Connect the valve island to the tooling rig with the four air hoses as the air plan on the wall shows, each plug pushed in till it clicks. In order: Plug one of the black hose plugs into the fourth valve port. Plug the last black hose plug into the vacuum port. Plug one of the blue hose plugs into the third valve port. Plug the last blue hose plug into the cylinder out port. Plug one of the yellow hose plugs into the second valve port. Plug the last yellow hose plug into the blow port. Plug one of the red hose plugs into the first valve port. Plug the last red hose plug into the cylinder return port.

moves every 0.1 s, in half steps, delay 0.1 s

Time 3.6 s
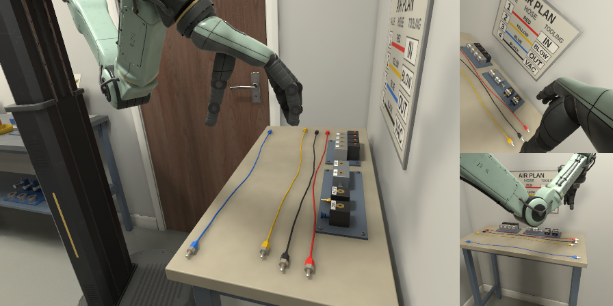C523 R505536373500600500600500494116t519487648i527625649m505626650r484626645e435527428

hold
Rm500498500
Ri497500500m500477498r500488501
Ri495500500m501448482r500451492
Ri494500499m502437455r502431465
Ri495500499m502457451r503444438
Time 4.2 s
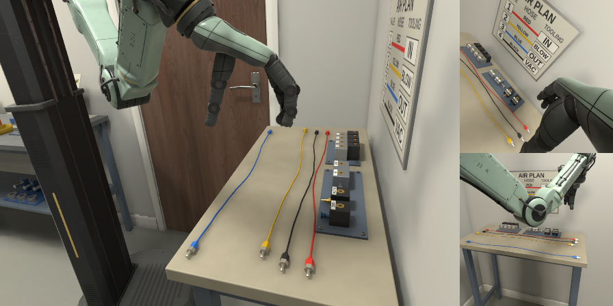C523 R505536373500600500600500494097t519487648i523624649m506582638r483588642e435527428

Rm502483467r504476447
hold
Rm500498492
Rm500500494
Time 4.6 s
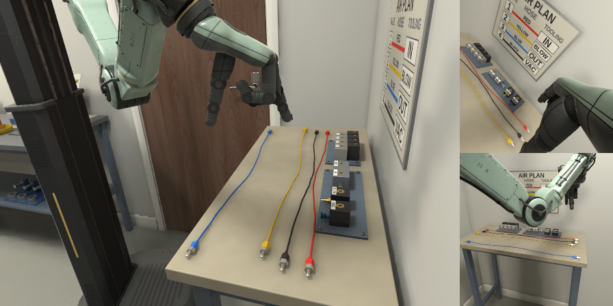C523 R505536373500600500600500494081t520487647i520620650m508553595r487549581e435527428

R500504500
R500512500m500500499e500512500
R500524500e500526500
R500534500e500536500
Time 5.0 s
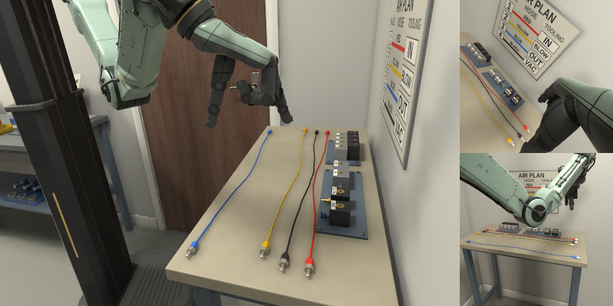C523 R505538373500600500600500494081t520487647i520620650m508553589r487549580e435530428

R500542500e498542501
R500552500e497546503
R500548500e499544503
R501540502e500542500
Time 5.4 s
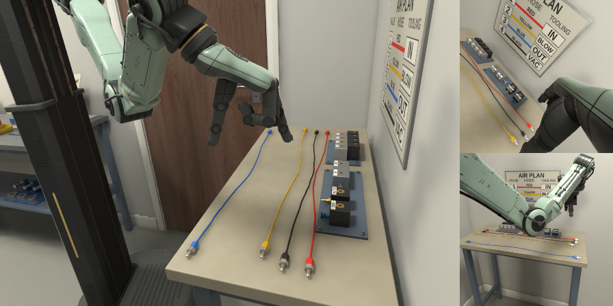C523 R505549373500600500600500494080t520487647i520620650m508552590r487549580e434539428

R501542502e500542500
R500540500e500542500
R500542500e500542500
R498542501e500542500
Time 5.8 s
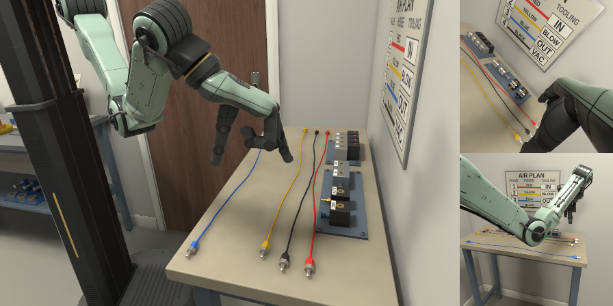C523 R506558373500600500600500494080t520487647i520620650m508552590r487549580e434549428

R498540501e500542500
R500540500e500542500
R500542500e500542500
R500542500e500542500
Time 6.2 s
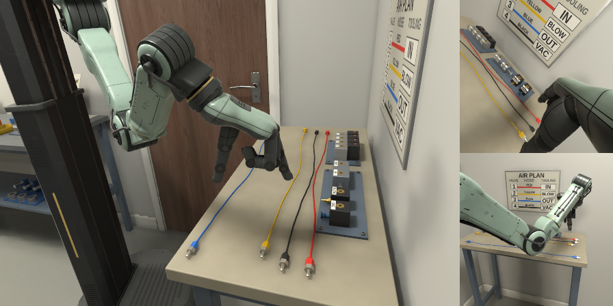C523 R505567373500600500600500494080t520487647i520620650m508552590r487549580e434558428

R500540500e500540500
R501538502e500538500
R501534502e502536499
R500526500e503534497
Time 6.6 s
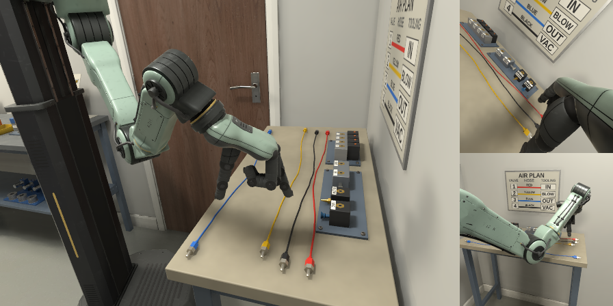C523 R505576373500600500600500494080t520487647i520620650m508552590r487549580e434567428

R500514500e502522495
hold
hold
hold
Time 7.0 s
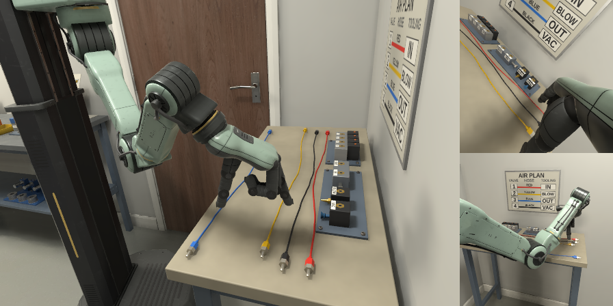C523 R506579373500600500600500494080t520487647i520620650m508552590r487549580e435570428

hold
hold
R520502517500502500500t500503501i500499500
R542504539501504502500t500506501i500495500
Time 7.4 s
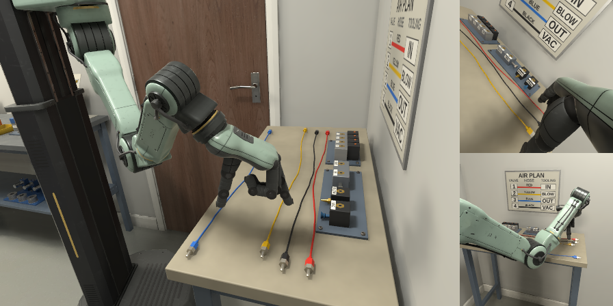C523 R507579374500600500600500493079t520488648i520618650m508552589r487549580e436570429

R559506557499506503500t500509501i500493500
R570508568499506503500t500510500i500496498
R577508580501508502500t500510500i500497498
R582508591500508500500t500510500i500496499
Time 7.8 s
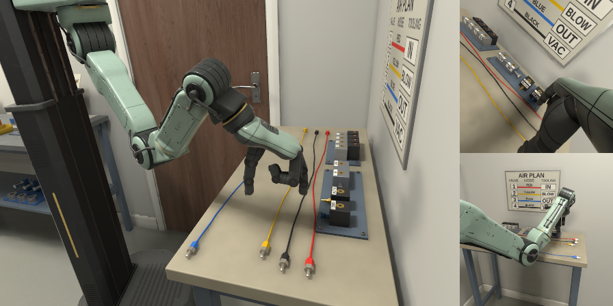C523 R522580389498600501599502488062t520500649i520609650m508552589r487549580e443572437

R582508600497508499500t500510500i500493500
R577506604497508499500t500510496i500491495
R572506608499508498500t500510490i500490490
R568504610500508496500t501510484i501491485
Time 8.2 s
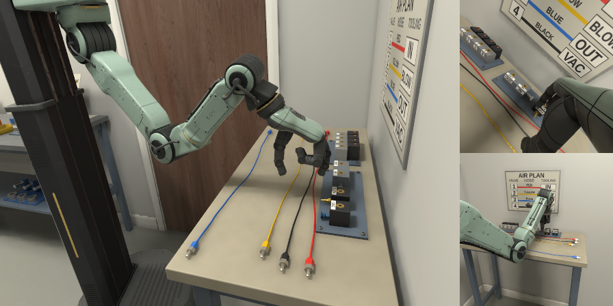C523 R539582412498600500598502481041t520515644i520597644m508552589r487549580e452574451

R563504612500508494500i502491486
R557504615500506494500t501506490i502491491
R552504617500506496500t501507495i501491497
R548502619501506493500t501509497i501494499
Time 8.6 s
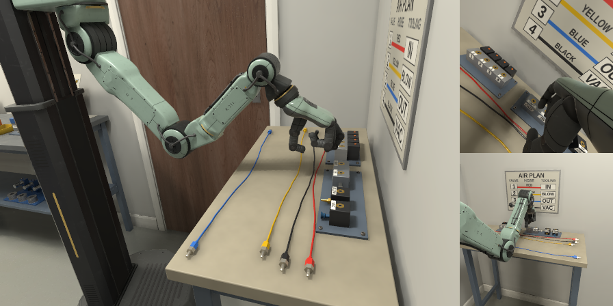C523 R553583437502600499597498476026t522524629i522585631m508552589r487549580e456576465

R543502621501506491500t501509499i501495500
R539502623501506491500t501500500i501496498m500500499r500500498
R533504625503504492500t500497500i500499500m500500501r500500499
R530506626503504492500t499500500i500499500m500500501
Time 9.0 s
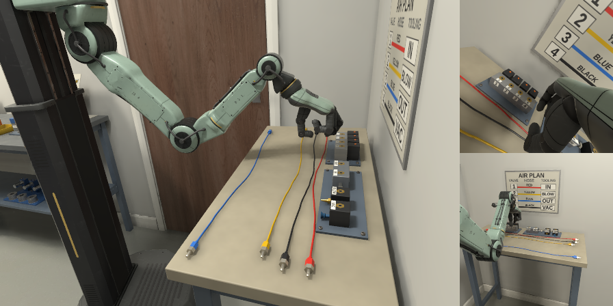C523 R562583465508600500596492472019t522528629i523580629m508552589r487549579e458578480

R524506624503504492500t500504500i500500501
R520508624506504493500t500505500
R517514621507502495500t501505498i501494498m500500498r500500499
R513520614505502496500t501500500i499500500m500500499r500500501
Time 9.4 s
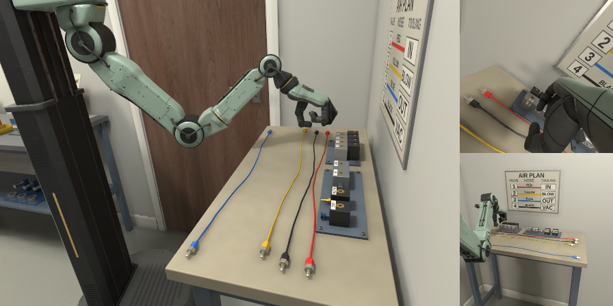C523 R567585493513599503594489468013t522533628i524578630m508552590r487549579e458579493

R513526597506502498500t500501500i500499500r499500500
R510530576505500502500t499499501i499503501m500500501r500500501
R508530549505500507500
R507528527505500507500t500499500
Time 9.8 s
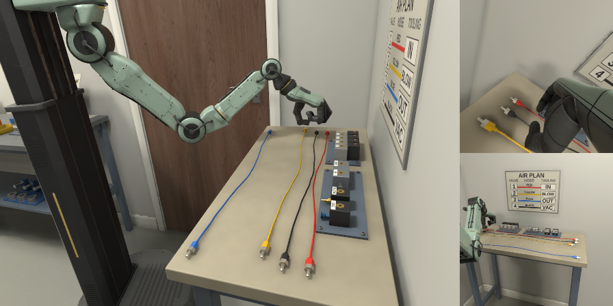C523 R569592510511599506594492467013t522533629i523579630m508552589r487549580e458578500

R505518511503500503500
hold
hold
hold
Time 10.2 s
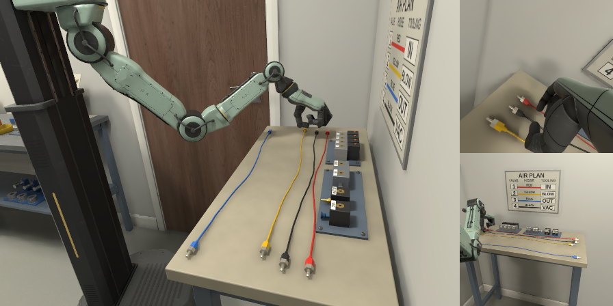C523 R569594512510599508594494467014t522533628i523580630m508552590r487549580e458578501

R504502505t500501500i500498500
R508504509i500499500
R511504515501500502500t500505499i501495499m500500498r500500498
R513506516t500502500i500499500m500501500r499500500
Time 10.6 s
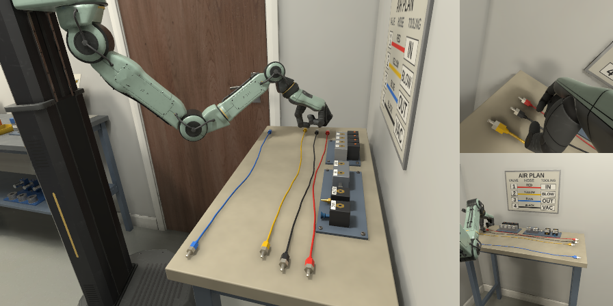C523 R571595514509599508594494467011t522535628i523578630m508552589r487549579e459577502

R517510519502502504500t500502499i500497499m500500499r500500499
R518512521502502504500t500498501i500501501m500500501r500500501
R514516518502500504500t500499501
R511522515502500506500
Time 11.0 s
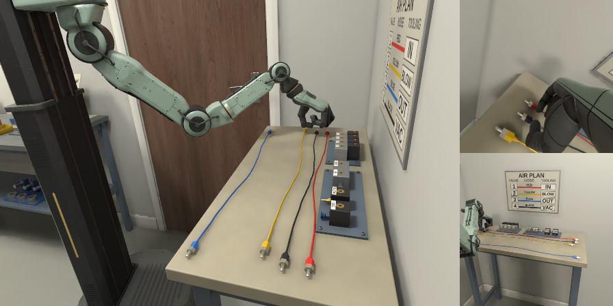C523 R574598518506599509594498466011t522535629i524577631m508552589r487549580e463574504

R504524509
R497526503501500502500
R492520501
R488516503
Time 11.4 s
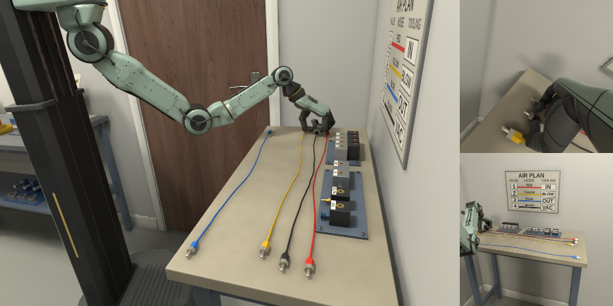C523 R574602519504599510594499466011t522535629i524578631m508552589r487549580e462574504

R486518504
R488518503
R493518503i500498500
hold
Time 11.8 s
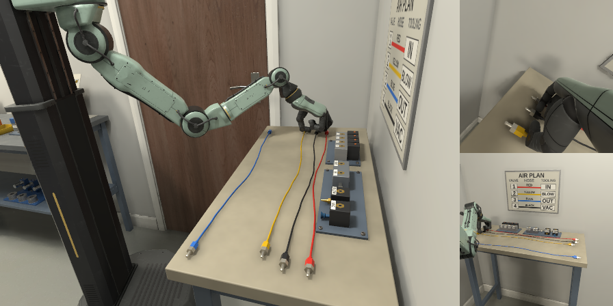C523 R573602520506599509594498466011t522535629i524577630m508552589r487549580e460576504

Ri499500500
hold
R499514498i499502501
hold
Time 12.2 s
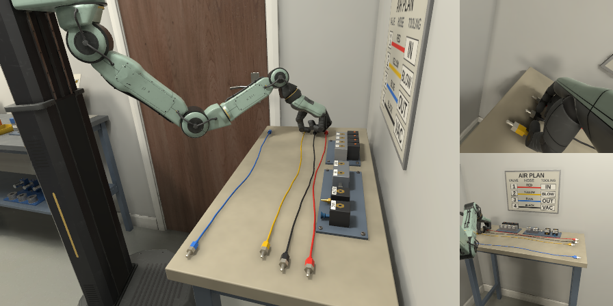C523 R572602520506599509594498466010t522535629i524575629m508552589r487549580e460576504

R500508496500498504500i499503502
R501500491500494504500
R502494484502492504500i499503502
R500488478502494504500
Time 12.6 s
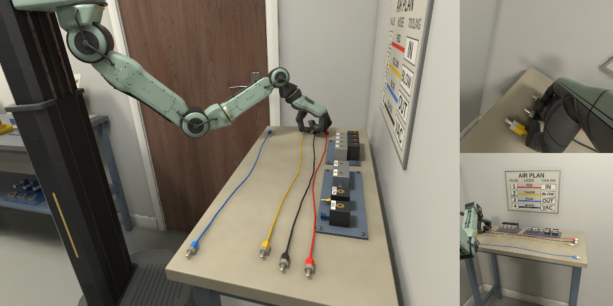C523 R572602519504599509595499470011t522535629i523577631m508552589r487549580e461576503

R495488474501496502500
R494494470500496500500i500500499
R492504471i500499499
R492510477
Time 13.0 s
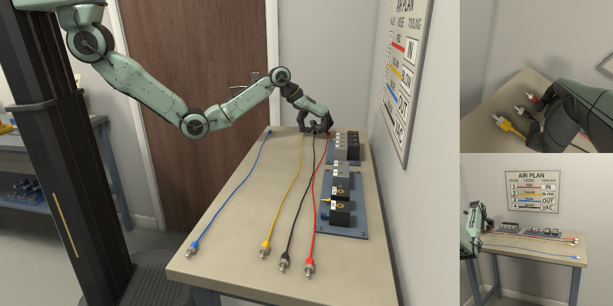C523 R571601513503599510596500472011t522535629i523578631m508552589r487549580e460577500

R499514494
R505516513
R506510525
R508502529
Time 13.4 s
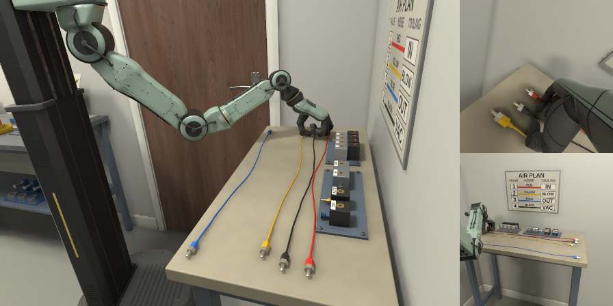C523 R572604514503599510596500472011t522535629i523578631m508552589r487549580e460577500

R507500527
R505500522
R504502516
R504504509
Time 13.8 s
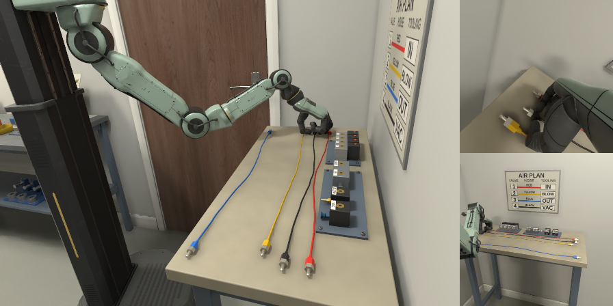C523 R573604519503599510596500472011t522535629i523577631m508552589r487549580e461575503

R502502506
hold
hold
hold
R499504498t500503500i501496500
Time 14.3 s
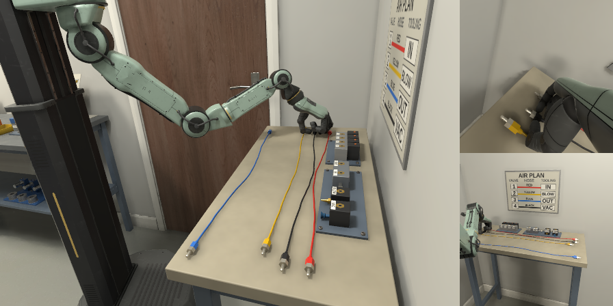C523 R573604520503599510596500472011t522535629i523577631m508552589r487549580e461575503

R499506498t500504500i501495500
Rt500504500i501495500
R500506500i500495500
Ri500495500
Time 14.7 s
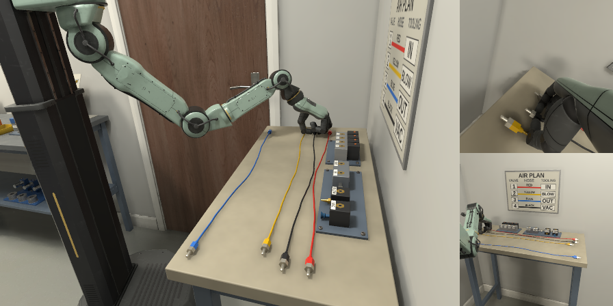C523 R573604520503599510596499472004t522539629i524572631m508552589r487549580e461575503

Rt500498500i500499500
Rt500502499i500497499m500500498r500500498
Rt500505498i501494498m500500496r500500496
Ri501494497
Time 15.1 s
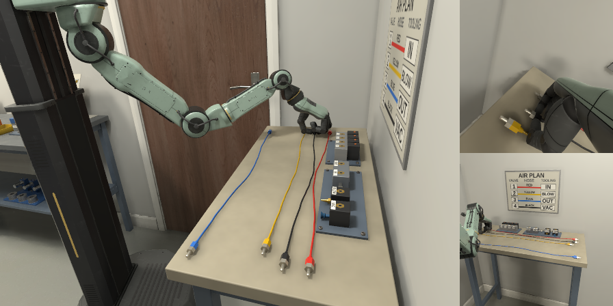C523 R573604520503599510596499472003t522539628i524569630m508552587r487549578e461575503

Rt501506498i501494498m500500496r500500496
Rm500500496r500500497
R499500498m500500496r500500497
R500494500m500500496r500501497
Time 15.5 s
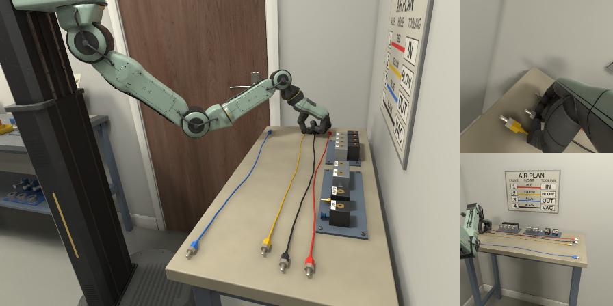C523 R573604520503599510596500472002t522539628i524569630m508553582r487549573e461575503

R500488500
R500482500m500500496r500501497
R500480500t501504499i501496498m500501498r500501498
R500478500
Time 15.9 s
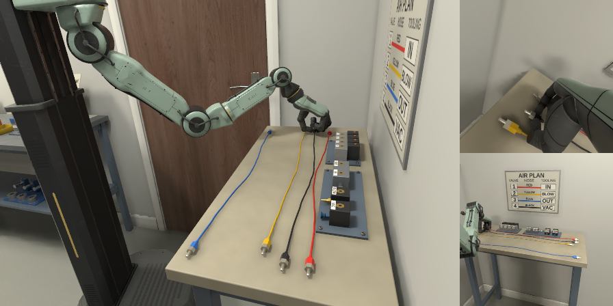C523 R573601520503599510596500472002t522540628i525569631m508553578r487550570e462574503

R500478500t500504499m500500502r500500501
R500486500
hold
Rt501506498i501495498
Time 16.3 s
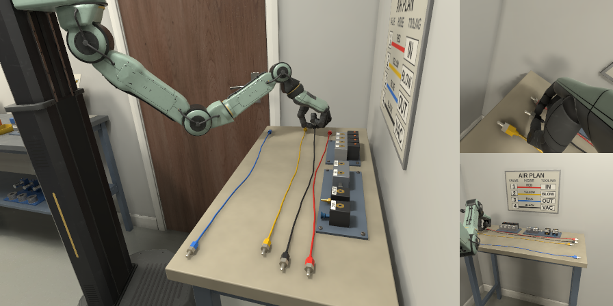C523 R573598520503599510596500472002t522539629i525568631m508553579r487550570e463574503

Ri501494497m500500499r500501499
R499498498t501507497
R501486491493496499500t501507497i501493497m500500501r500500501
R502472484483490496500m500500502r500499502
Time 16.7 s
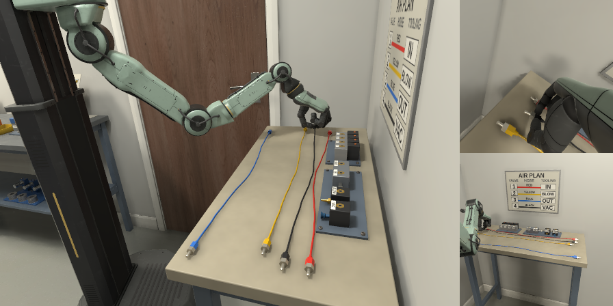C523 R573597519504600508596499473002t522540629i525568631m508553579r487551570e463573503

R501462476474486494500m500500503r500499503
R500460465467484494500
R499460452463480494500
R500462444458478494500
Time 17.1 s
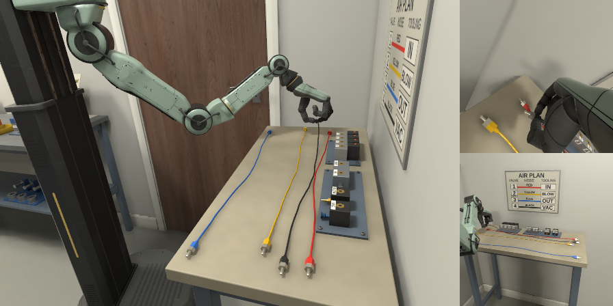C523 R574588510509598485599489487002t522540629i525568631m508553582r487550573e463573504

R498468440455478495500
R499474435454478494500
R498478434453480492500
R499482431453480492500
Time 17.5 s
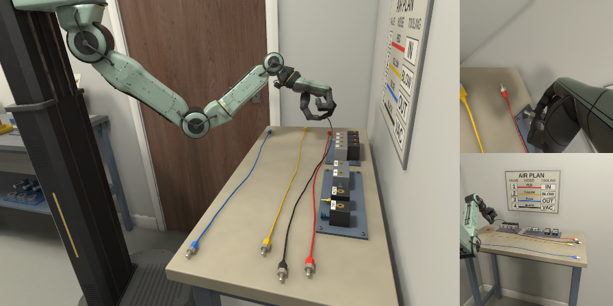C523 R574581494519587454598483509002t522540629i525568631m508553582r487550573e460577501

R497486427454478494500
R496490424456478495500
R497490421459478496500
R497494421461476499500
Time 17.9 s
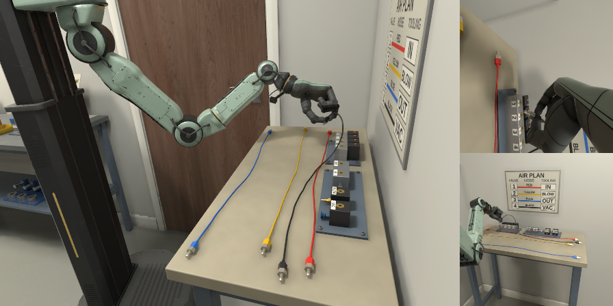C523 R574577476532566432594486531002t522540629i525568631m508553582r487550573e453583496

R498496429467478499500
R497498441473482498500
R498498453480486498500
R499500466486490497500
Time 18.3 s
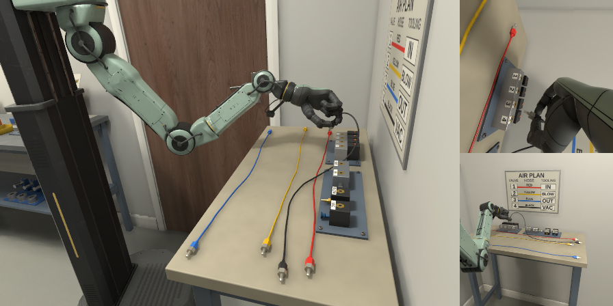C523 R574576463543550425588494547002t522540629i525568631m508553582r487550573e448586490

R499500483493494499500
hold
hold
hold
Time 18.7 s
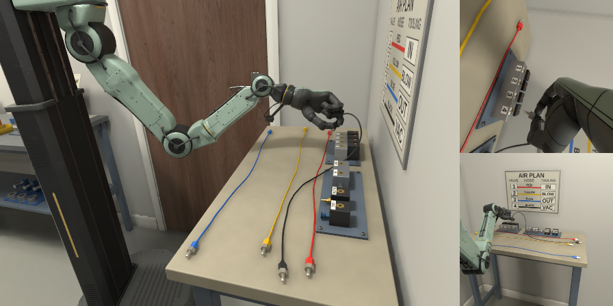C523 R574576460546548425587495549002t522540629i525568631m508553582r487550573e447587488

hold
hold
R504504498493494499500
R508508494486488497500
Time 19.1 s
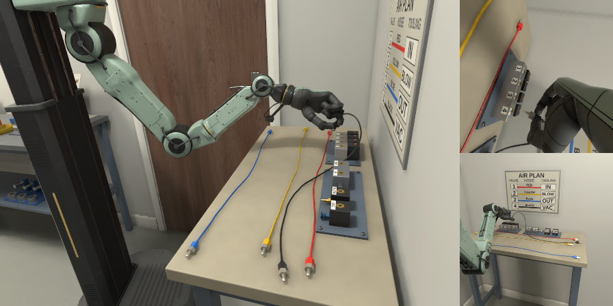C523 R574576460547546425586495551002t522540629i525568631m508553582r487550573e447587488

R513512490483484496500
R515512489480482493500
R513512490481482491500
R512510493485484489500t502508497m500500501
